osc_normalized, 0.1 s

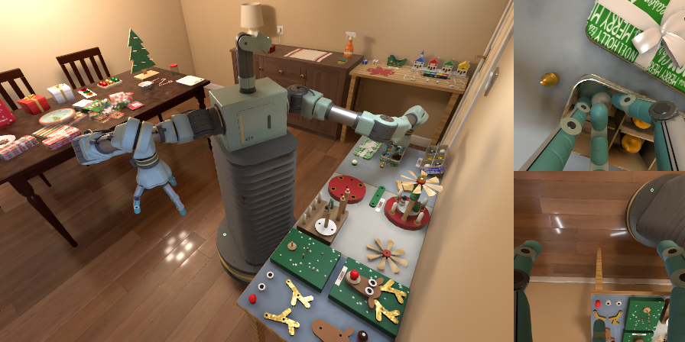R 304 -418 284, 0 0 -100, 0 100 0, 142, tips 0 -82 147, 71 41 147, -71 41 147. L 253 653 31, -16 -13 -98, -98 13 14, 22, tips 0 26 147, 11 -16 156, 10 5 127. Base. Camera 936 -360 849, -71 29 -64, 42 90 -6

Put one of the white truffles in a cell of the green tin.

[0.000, 0.000, 0.000, 0.000, 0.000, 0.000, -1.00, 0.000, 0.000, 0.000, 0.000, 0.000, 0.000, 0.000, 0.000, 0.000, 0.000, 0.000, 0.000, 0.000, 0.000, 0.000, 0.68, 0.000, -0.011, -0.007, 0.000, 0.000, 0.000, 0.000, 0.000, 0.000, 0.000, 0.000, 0.000]
